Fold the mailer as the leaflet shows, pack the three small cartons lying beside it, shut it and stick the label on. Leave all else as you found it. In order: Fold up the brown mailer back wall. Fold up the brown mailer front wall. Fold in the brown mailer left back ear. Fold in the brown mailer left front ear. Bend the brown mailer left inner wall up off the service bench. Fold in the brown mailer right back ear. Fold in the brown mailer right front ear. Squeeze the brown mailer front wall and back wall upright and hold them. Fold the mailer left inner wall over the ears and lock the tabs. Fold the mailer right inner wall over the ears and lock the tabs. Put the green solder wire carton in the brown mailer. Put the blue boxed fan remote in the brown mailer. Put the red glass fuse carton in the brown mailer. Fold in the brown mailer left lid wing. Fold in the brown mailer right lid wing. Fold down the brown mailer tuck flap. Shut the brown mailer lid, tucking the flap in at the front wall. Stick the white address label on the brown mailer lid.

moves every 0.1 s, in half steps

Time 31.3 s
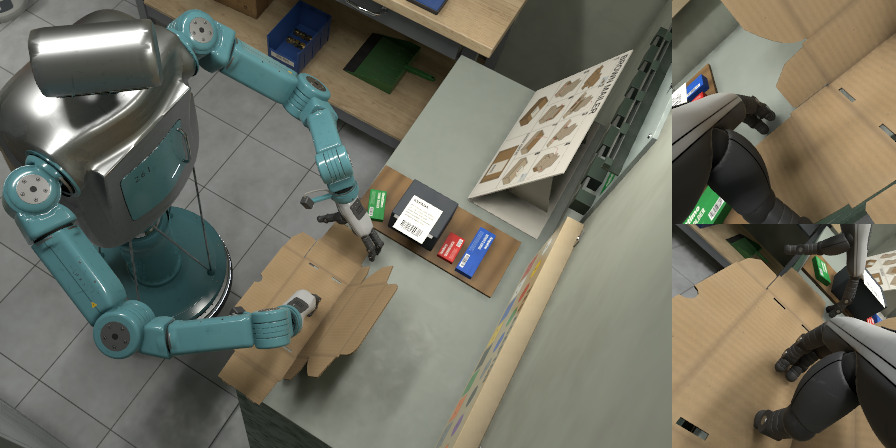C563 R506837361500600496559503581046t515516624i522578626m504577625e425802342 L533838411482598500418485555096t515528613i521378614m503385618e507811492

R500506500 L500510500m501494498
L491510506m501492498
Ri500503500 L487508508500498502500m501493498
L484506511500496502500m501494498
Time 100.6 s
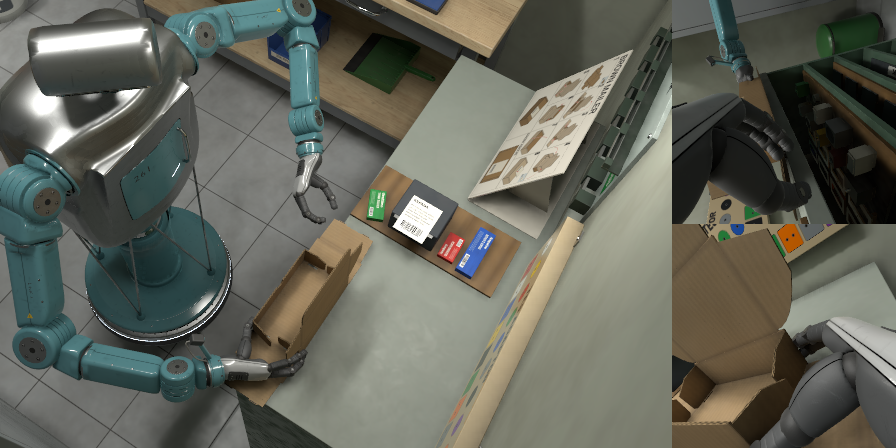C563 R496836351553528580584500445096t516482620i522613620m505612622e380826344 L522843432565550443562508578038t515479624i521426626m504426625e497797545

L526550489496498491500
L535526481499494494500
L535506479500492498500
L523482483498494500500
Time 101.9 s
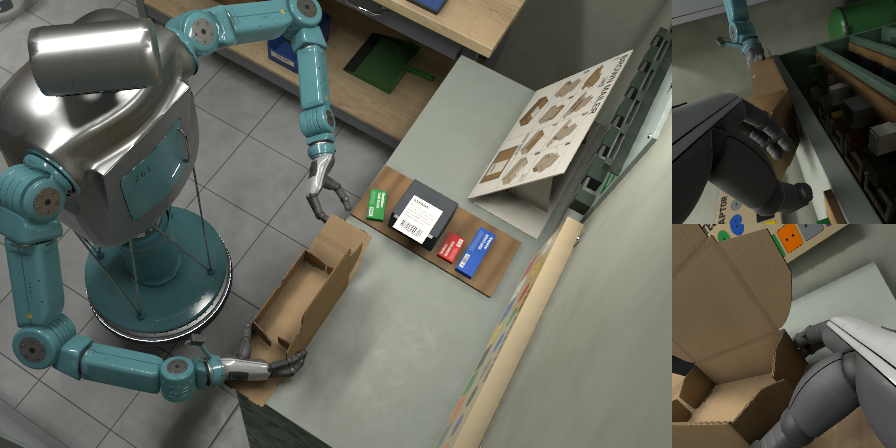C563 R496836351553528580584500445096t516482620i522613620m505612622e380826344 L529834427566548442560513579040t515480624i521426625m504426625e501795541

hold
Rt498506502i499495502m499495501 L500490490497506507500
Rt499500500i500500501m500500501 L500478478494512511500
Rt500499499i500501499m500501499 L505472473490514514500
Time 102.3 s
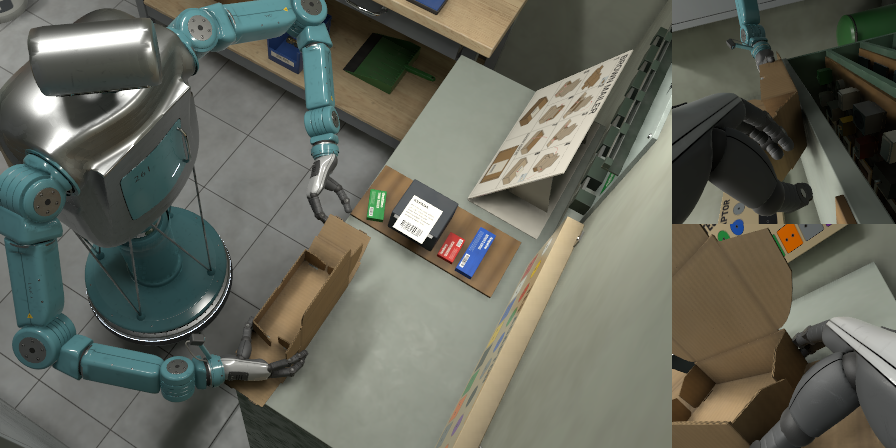C563 R496836351553528580584500445096t516481619i522616620m505613622e380826344 L529831424561549437563518575040t515480624i521426625m504425625e504790539

Rm500501499 L505472473490516514500m499500500
L505470475492516514500
L505470473494514513500
L504470467496514513500
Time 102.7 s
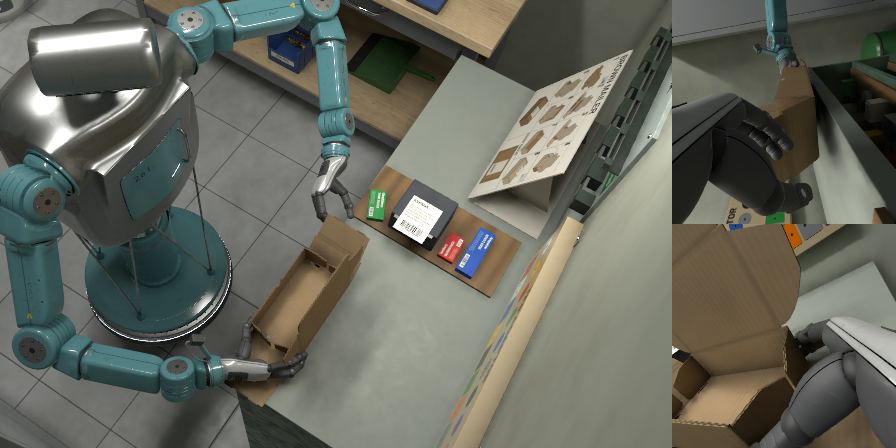C563 R496836351553528580583500445096t517480618i522616618m505615621e380826344 L529825418548550429568529567040t515480624i521426625m504426625e511777532

Rm500498500 L503470463498512511500
Rt498501500i500498501 L503474463499508508500e518462456
Ri500497502 L502484475501504506500e511476472
Rt498501501m499498501 Le504490489
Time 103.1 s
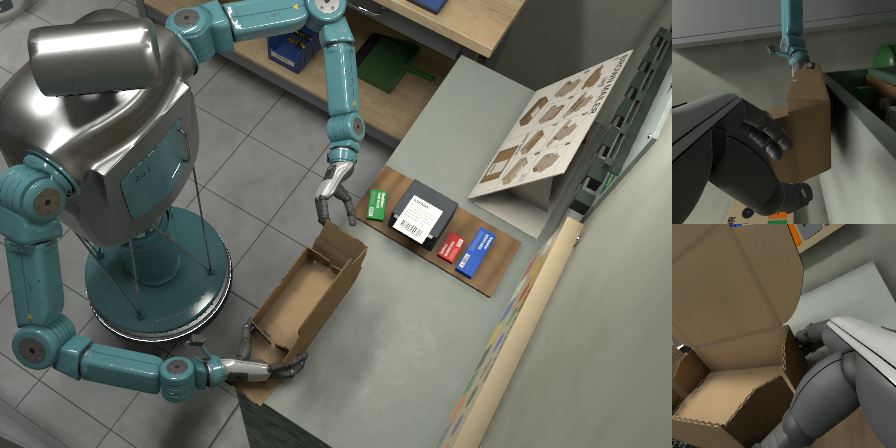C563 R496836351553528580583500445096t517480618i522617618m505615620e380826344 L530821411542553426570533563040t515480624i521426625m504426625e515769524

Ri499496502
Rt499505502i498494502 Lm501500500
Rt500507502m499498500
R500502500t501506502i499497501m499499500
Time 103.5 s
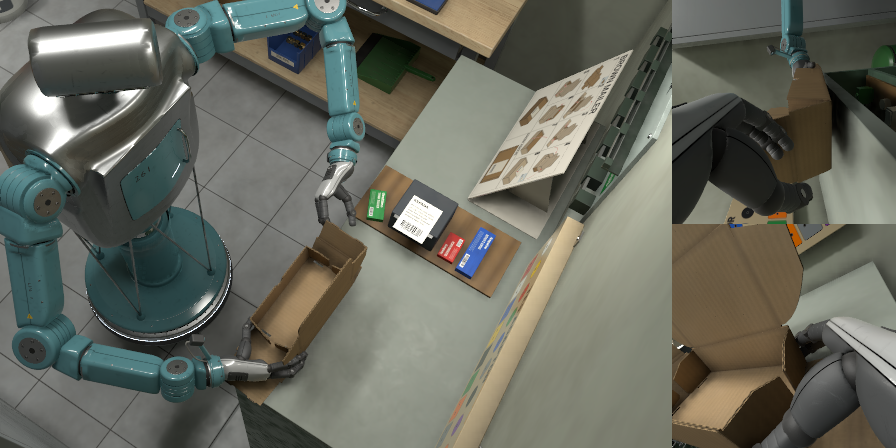C563 R496836351553528580583500445096t516480618i521615618m505615621e380826344 L530821412542553426570533563040t515480624i521426625m505426625e515769524

R502504500503500504500
R502504498505500505500t500507503i500495502m500497501
R502504498
Ri499495502
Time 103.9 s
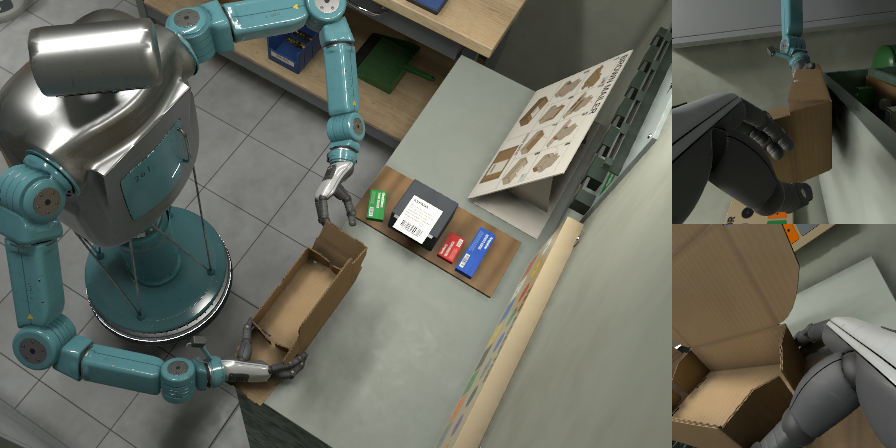C563 R496837350552528581583503445096t516480619i522614619m505614621e380826343 L530821412542553426570533563039t515480624i521426625m505426625e515769524

Lm499500501
Ri499497501
hold
hold
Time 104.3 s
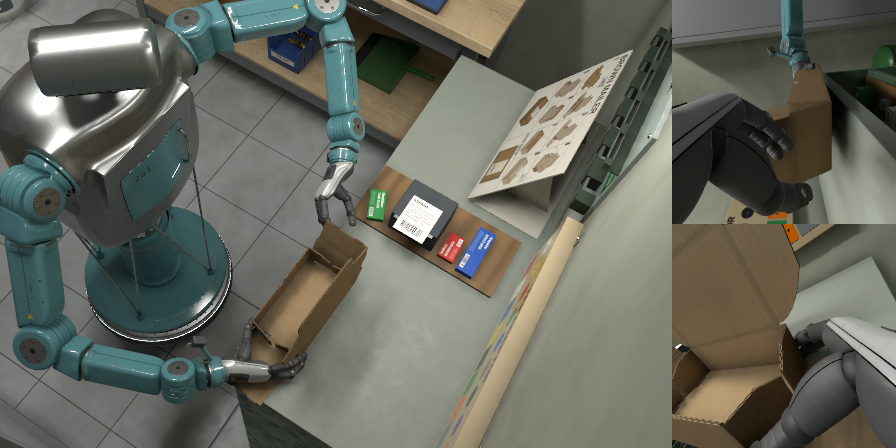C563 R496837350552528581583503445096t516481619i522614619m505614621e380826343 L530821412542553426570533563039t515480624i521426625m504426626e515769524

Rt500504501i499498501m499498500
Rt500502500i500499500m500499500
Rt500499500i500501500m500501500 Lm500500499
Rt500499499i500501499m500501499
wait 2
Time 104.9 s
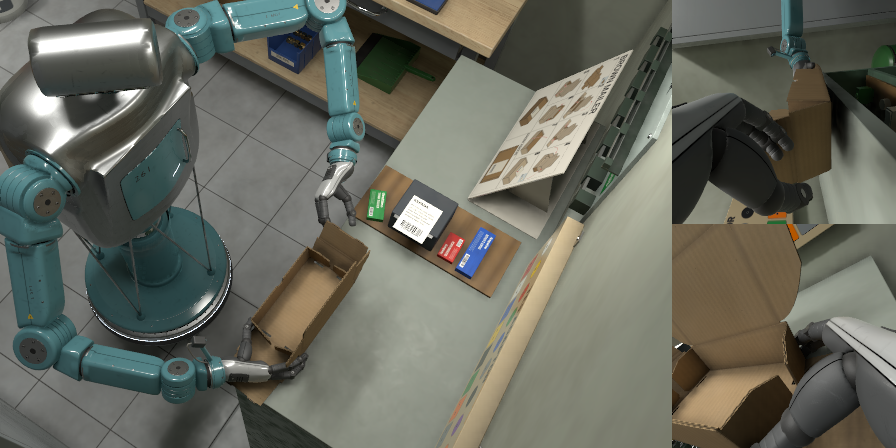C563 R496837350552528581583503445096t517479618i522617617m505616620e380826343 L530821412542553426570533563039t515480624i521426625m504426625e515769524

hold
Rt499501501 Lm500499500
Ri499498501m500499501
Rt500501501i499497502
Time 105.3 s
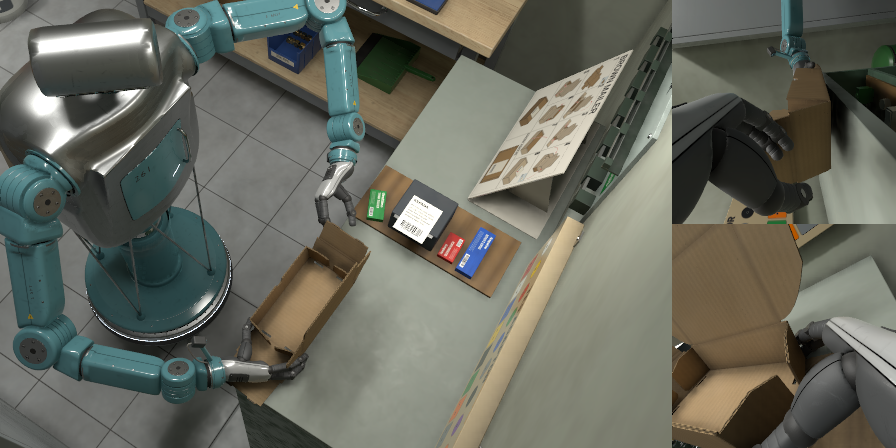C563 R496837350552528581584503445096t516478617i522617617m505616620e381826343 L530821412542553426570533563039t515480624i521426625m504426625e515769524

R500498502 Lm501499500
Rt500503502
hold
Rt500505502i500496501
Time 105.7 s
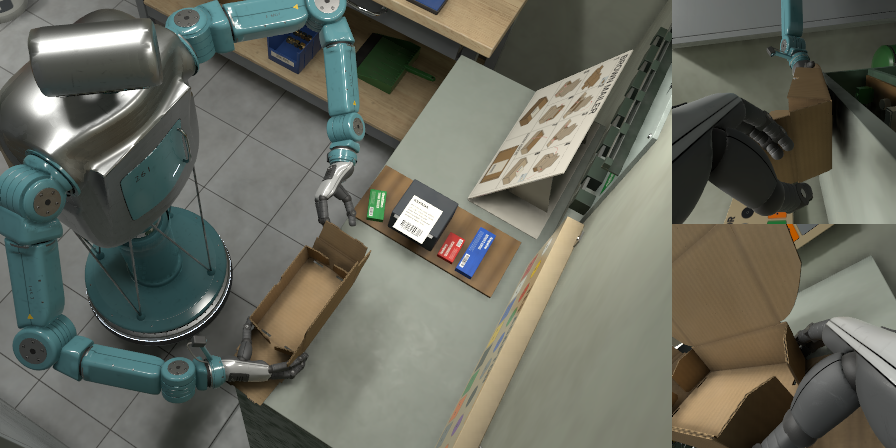C563 R496837351552528581584503445096t516477618i522617618m505615620e380826343 L530821412542553426570533563040t515480624i521426625m505425625e515769524

hold
Rt501506502
L496496491500504502500
Rt501506502i500497502 L490490479501510504500m499500500
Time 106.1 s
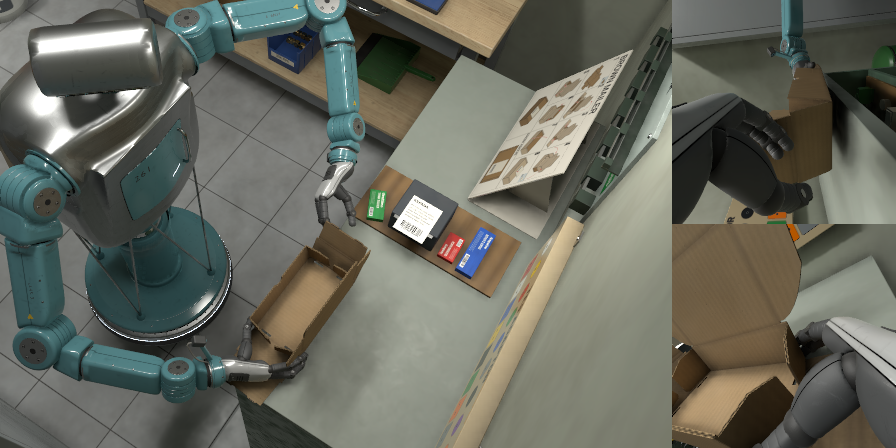C563 R496837351552528581584503445096t516478618i522616617m505615620e380826343 L529821411541553426571533562040t515480624i521426625m505425625e515769523

L489486472501512504500
Rt501506502 L486486470503512506500
Ri500496502 L486486470503510507500
Rm500499500 L488488468505506507500
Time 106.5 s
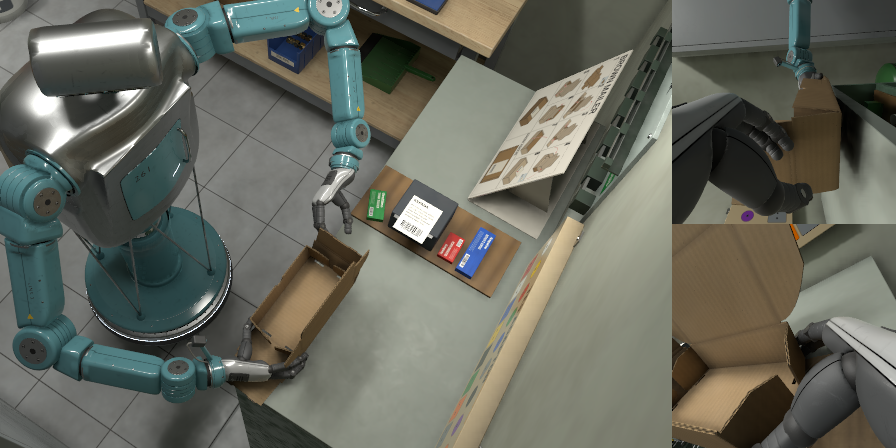C563 R496837351552528581583503445096t517479618i522616618m505616620e380826343 L526818405532556423574536557039t515480624i521426625m504426625e517764515

Ri500495502 L488490468505502505500m500499501
L490492467
Rt501505502m500499500 L493494475502498502500
hold
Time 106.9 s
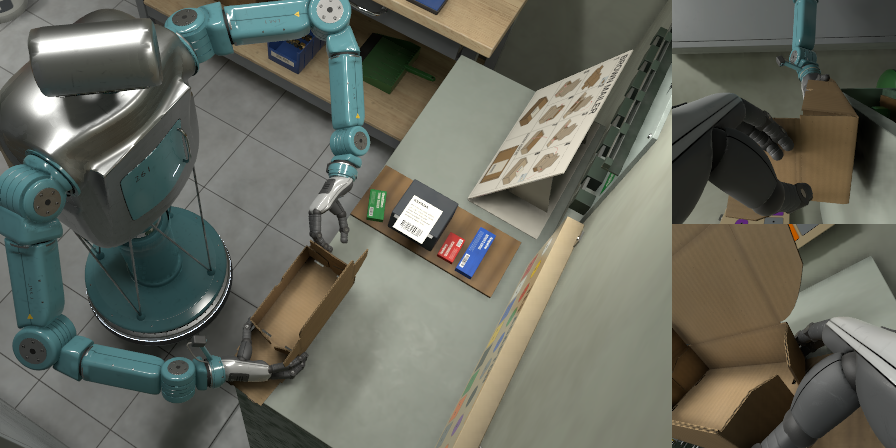C563 R496837351552528581583503445096t517479618i522616618m505616620e380826343 L524816399530559425574536557039t515480624i521426625m504426626e518762509

Rt500506502 Lm500499500
hold
hold
Li500498501
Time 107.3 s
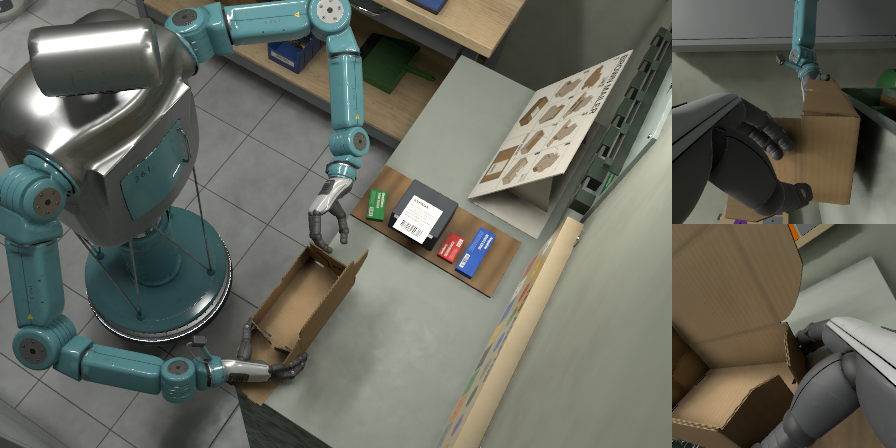C563 R496837351552528581583503445096t517480618i522616618m505616620e380826343 L524816398530559425573536558039t515480624i521427625m504426626e518762509

Rt500505501 L497504496
Rt501504501 L492510491500496502500
Rm499498500 L487512486500492502500
L485514483502490502500i500496500
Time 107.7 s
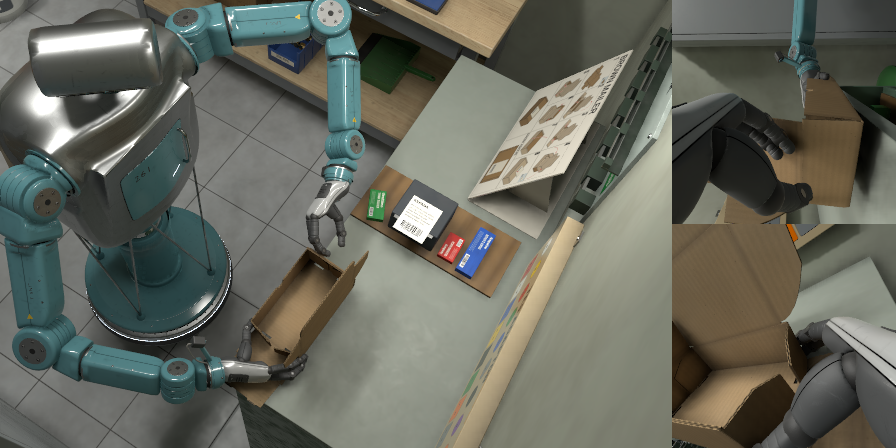C563 R496837350553528580583503445096t516481618i522617617m504616619e380825343 L523818397532559426571536560037t515480624i521431625m504425626e518764509

Rt503502501i500494502 L484514481502490502500i500493500
R501500506 L483512477502488502500i501490501m500501500
Rt504501501m501497501 L488510480502490502500i501487502
Li501488501
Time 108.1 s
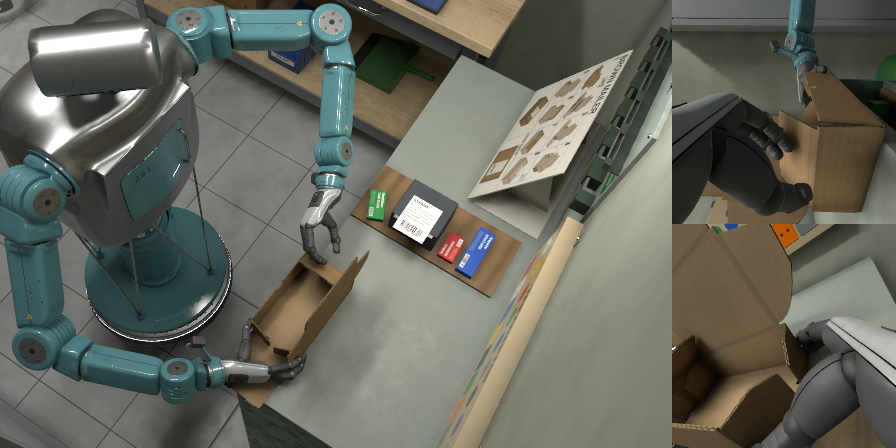C563 R495837350552528581583503445096t517480618i522615618m504615619e380826343 L521820393537561430566536566039t515480624i521426625m504426626e518772509

Rt501501501i499500500m500499500 Li501491501
Rt498504502i499501500 Li501494500
Rt497508503i499499500
Rt499508503i500498501 L499502496500498500500i501498500
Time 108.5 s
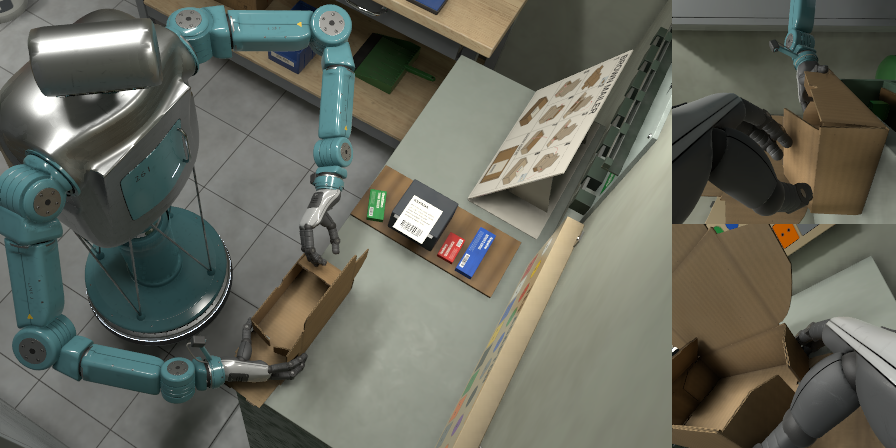C563 R496837351552528581584503445096t514480618i521616617m504616619e380826343 L520820393537561430566536566042t515480624i521421625m504426626e518773509

Rt501507503m500498501 L499510484500492500500i500499500
Rt503507503i500496502m500497501 L501518471502484500500i500500501
Ri500495502m500496501 L506524466504480497500i500501501
Rt503507502 L513526469505480495500i500502500e484588479
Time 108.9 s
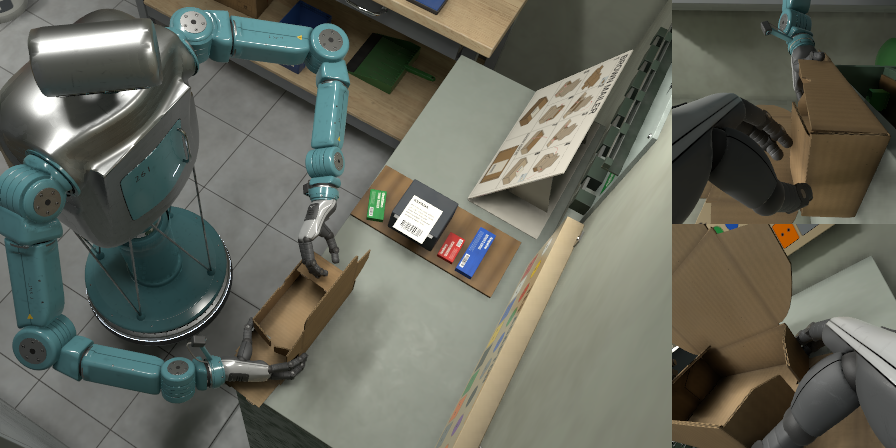C563 R496837351552528581583503445096t515481619i521616617m504616619e380826343 L521824388545562435559534573042t515481624i521421626m504426626e517786507

Rt502506502 L518528474510486490500i500503500e489558472
L520530478514490485500i500503500e494528469
Ri500496502 L519532480517494483500i500503500
L515534483519496482500t500500501i500503500
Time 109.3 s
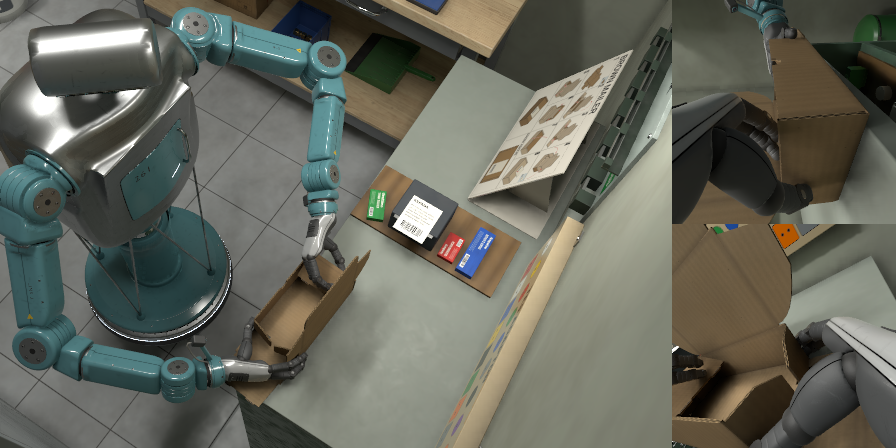C563 R496837351552528581583503445096t516482619i521615617m504615619e380826343 L525830384555563445557521580041t515481624i521424626m504426626e516793501

L513536483523498480500i500503499
L512536486525498479500i500503499
Rt500504501 L507524493517498485500t500498500i500503499
Rt500503501i500497501 L502510498
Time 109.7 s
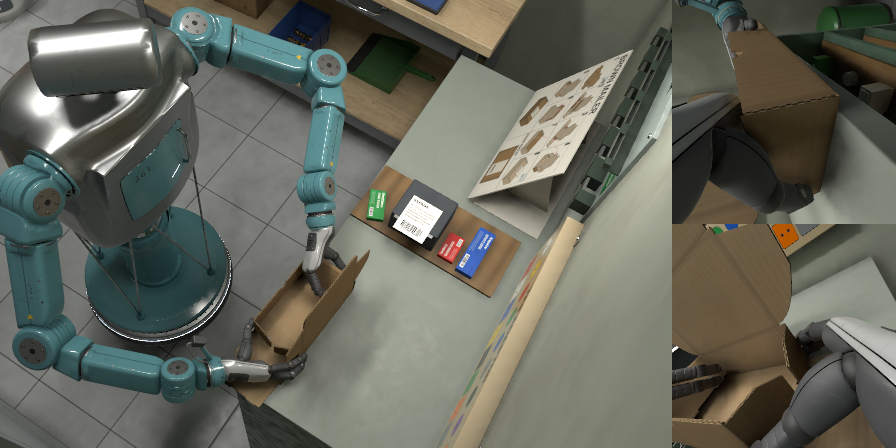C563 R496837350553528581583502445096t515482619i521615618m504616619e380826343 L527835382563563454557503582040t515481625i521426625m504426626e516791494

Rt502503501
Rt502502501m499497501
hold
Rt502503501 L502504500i500499501m500506500
L504504501500500498500
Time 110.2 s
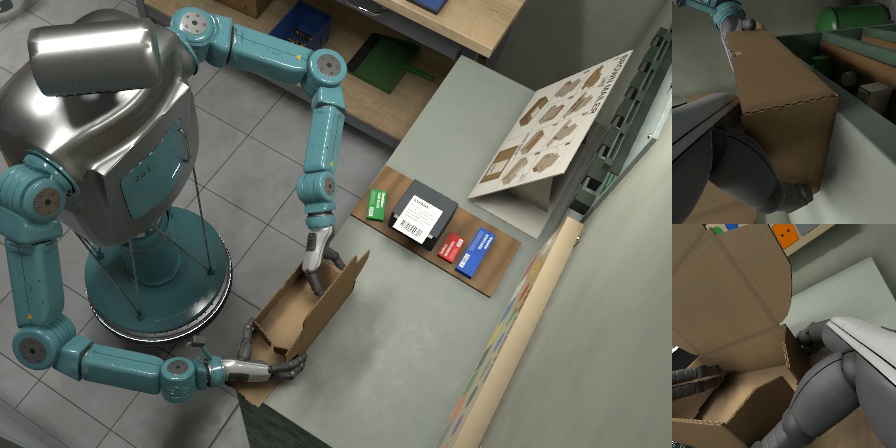C563 R496837351553528581583503445096t516482619i521615617m503615619e380826343 L527835382563563454558502582039t515481625i521425625m504429626e516791493

L508504501i500499500
Rt502503501 L510502500500500498500m500506500
L511500502m500506500
L509500504500500498500t500498500m500501500
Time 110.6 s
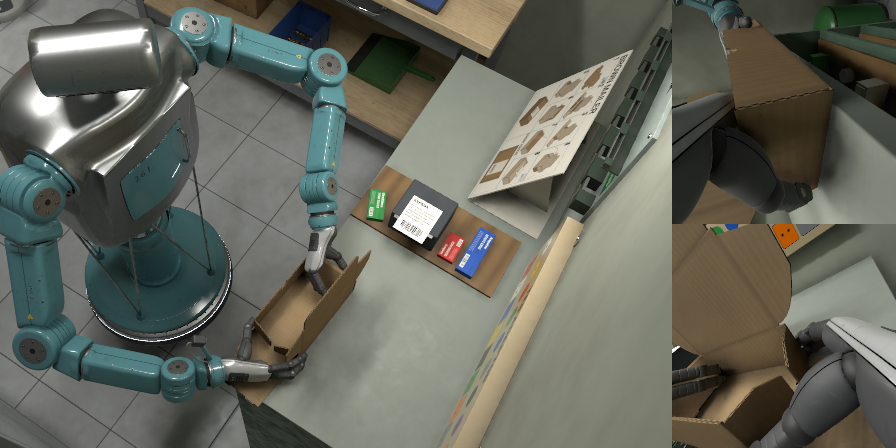C563 R496837351552527581583503445096t517482619i521615617m503615619e380826343 L529836382563562454558502581036t515480625i521424625m504433626e516791493

Ri500497502 L511500504t501486497i500509499m500504498
Rt500503501 L511500502502500498500t502472492i500517496m501509495
Rt499503501 L509500502t504464486i499524493m501513494
Rt499503501m500498501 L502498502t503474490i499517495m501510496
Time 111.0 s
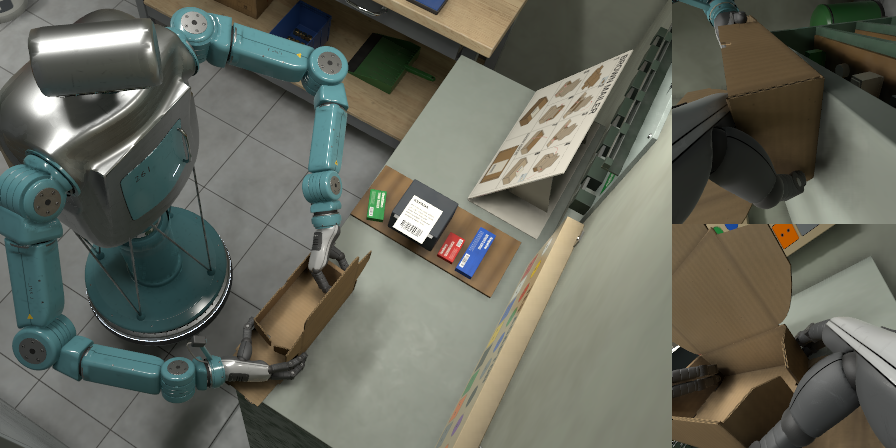C563 R496837350552528581583503445096t517481619i521615618m503615619e380826343 L531836383564562454558500581017t516467622i520434623m504437624e517790494

Rt499502501i500498501 L500496500t501482494i500512498m500509498
Rt499502501 L500496500t501484495i500510498
Rt499501500i500499500m500499500 L500496500t501481493i500510497m500509497
Ri501500500 Lm500508497
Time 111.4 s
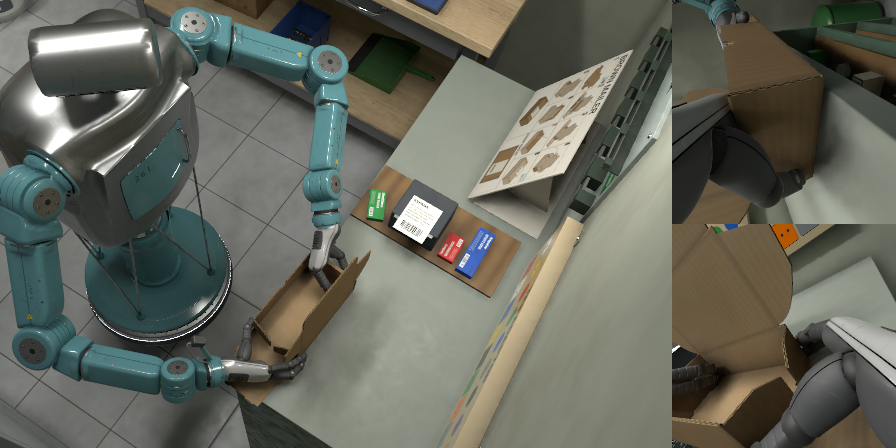C563 R496837350552528581583503445096t516481619i521615618m503615620e380825343 L531835383564562454558500581012t516466622i521437624m504439624e517789494

Rt499501500 L502498500t501480493i500511497m500510497
Lt502478491i500512496m500511496
Ri500498501 Lt502475490i500513496m501512496
Lt503473487i499514495m501512495
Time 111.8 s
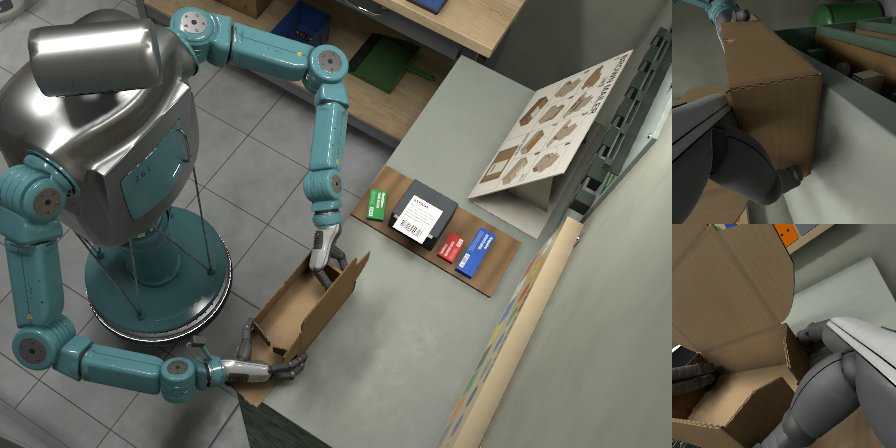C563 R496837350552528581583503445096t515480618i521616618m503615619e380825343 L531835383564562454558500581004t516462622i521443622m504443624e517789494

Rt501501501 Li499510496m501511495
Rt501502501 Lt503473487i499512496m500514495
Lm500514494
Lt503472487i500513495m501515494
Rt501503501 L500498500t504471486
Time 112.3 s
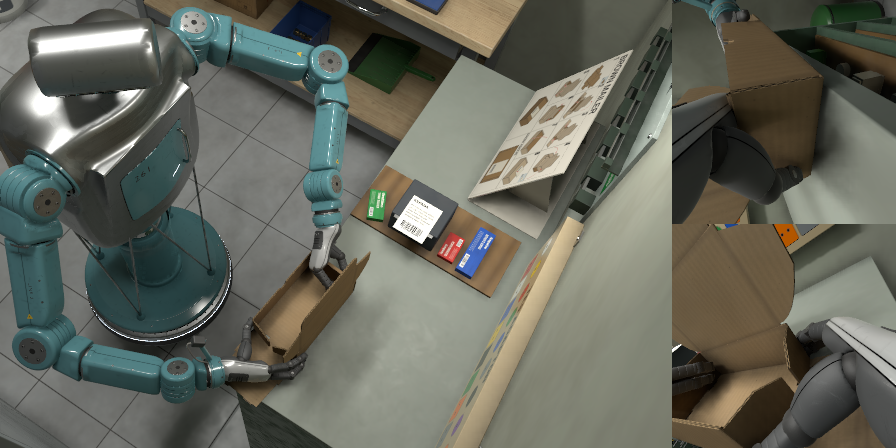C563 R496837350552528581583503445096t516480618i521616618m503615619e380826343 L531835383564562454558500581003t515462622i520444623m503443625e517789494

hold
L500498500
Ri499498501m501499501
L500498500
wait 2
Ri500499500m500499500
Rt500502501 Li499512495m499515492
Rt500501501
Rt500502501
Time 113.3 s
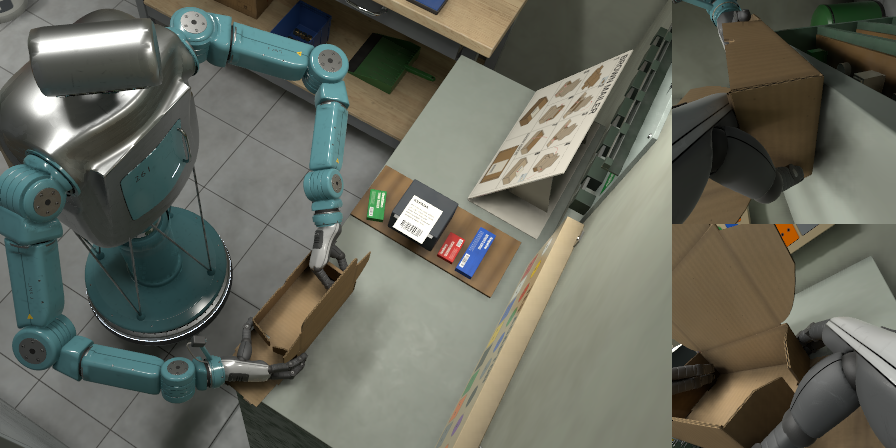C563 R496837351552528581583503445096t516480618i521616617m504615620e380826343 L531835383564562454558500581003t516462622i521444623m505443625e517788494

Rt501504501i500498501 L500502500496502501500t502476489i499508497m499512494
Rt501505502 L504508499490504502500t501483494i499504499m499510496
L508516501489504504500t500487495i500501499m500508496
Ri500497502m499498501 L506516501490502502500t501489497i500499500m501507497
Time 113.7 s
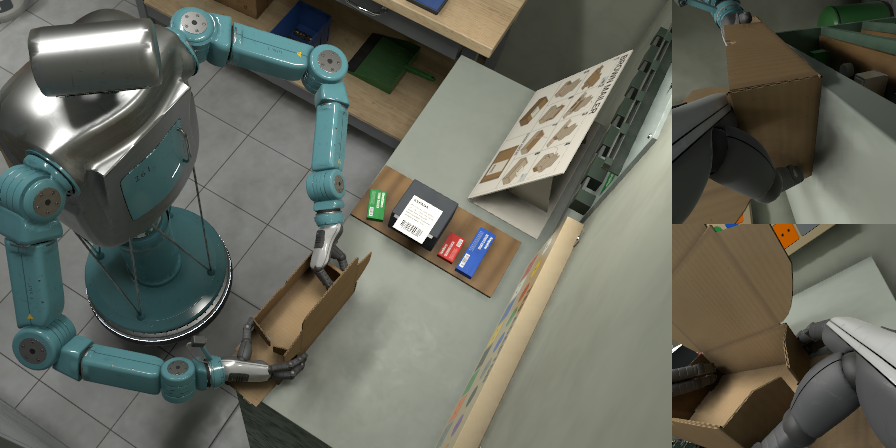C563 R496837351552528581583503445096t516481619i521616617m504615620e380826343 L532836383562560450560505580004t516462623i521443623m504443625e516790496

L502516502494500501500t501491497i500499500
L503522504496500501500t500492498i500498501m500507497
Rt500503501i500497501 L503526504496500501500t501493498i500498501m500508496
Rt500502500i500498500m500499500 L505528503t502494498i500501500m500507497
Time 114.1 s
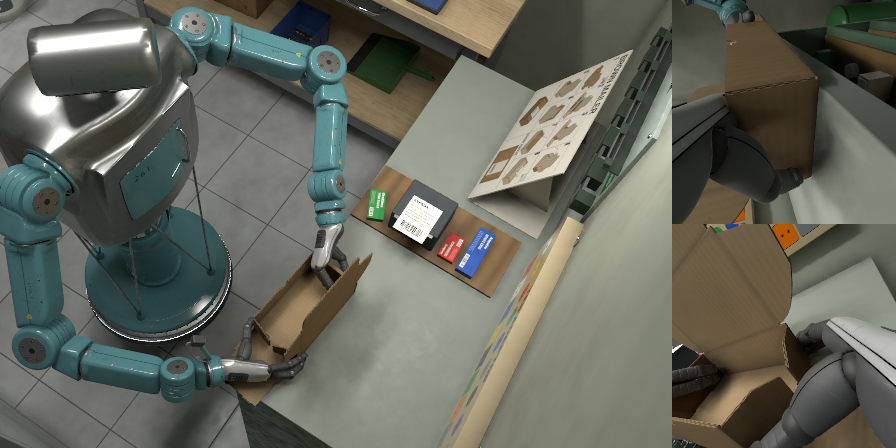C563 R495836351553528580583502445096t517481619i521616618m503615620e380825343 L532836383561560448560509580007t514464623i521441624m504443625e516792496

Rt500501500i500499500 L505530503m500505498
L505532505t502494498i500501499
Rt500502501i500498501 L505532505
Rt499503502i500497502m500498501 Li500499500
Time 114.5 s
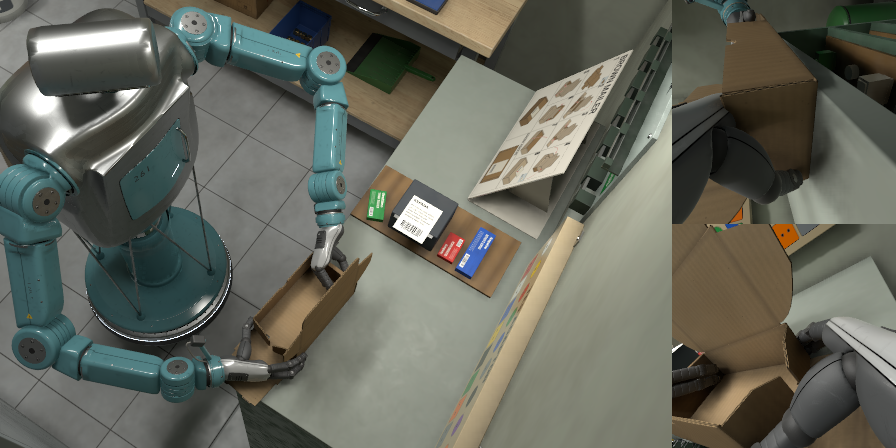C563 R495837351552528581583503445096t517480618i521616617m503615620e380826343 L532837383560561448559510580007t513464623i521442623m504443625e516792496

Lm500504499
hold
Rt500503501i500498501
Rt500502500i500499500m500499500
Rt500501500m500499500 L507522505
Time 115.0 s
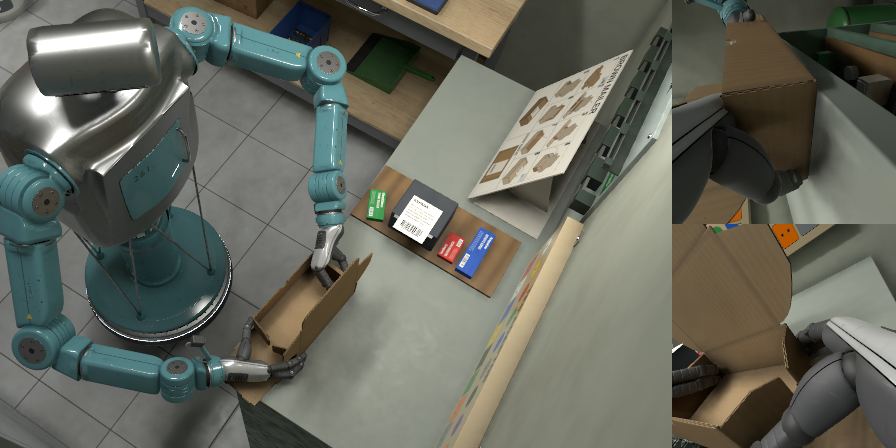C563 R495837351552528581583503445096t516480619i521616618m503615620e380826343 L532837383560561448559510580007t513464623i521441624m504443626e516791496

R502500500t500499500i500501500m500501500 L507516505
R494498491t498499500i500501499m500501499 L507508505
R484494479t500498499i500502499m500502499 L505502505
R471488463t498497499i500503498m500503498 L505502503
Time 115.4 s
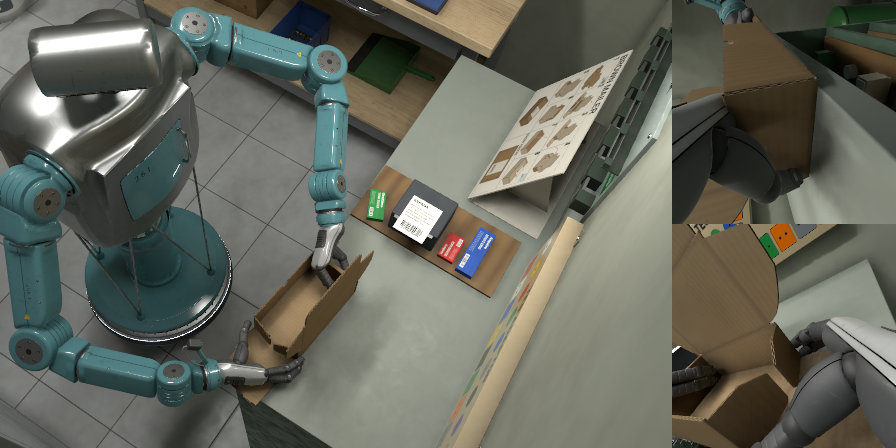C563 R493836348552528581584503445096t516479618i521617617m503617619e379825343 L532837384560561448559509580007t514464623i521441624m504443626e516791496

R463484452t501495497i500506496m500507495
R471486463t500490493i500509493m500510492
R489494484t500491492 L502504502497500496500
Rt498494495m501505496
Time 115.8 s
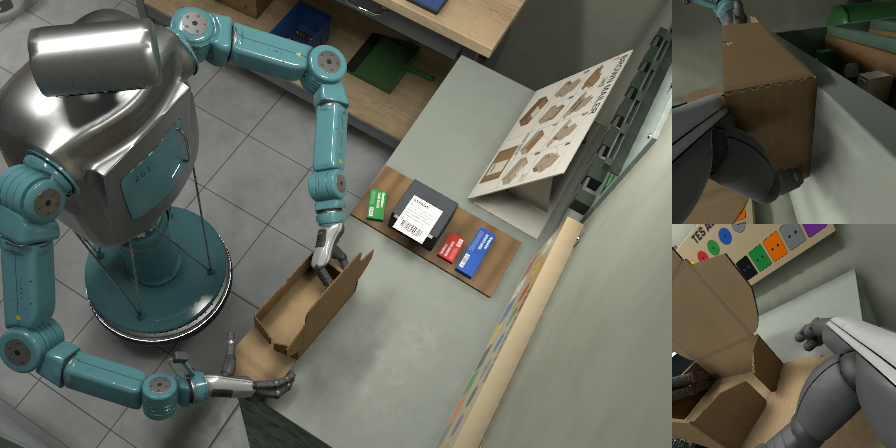C563 R488834342552528581583503445096t515468611i521626610m503626612e375823341 L532836384561559447560509580007t515464623i521441624m504443626e516792497

Rt500497497
hold
Rt501499498 Lt500494499m501505498
hold
R500502500t500500499
hold
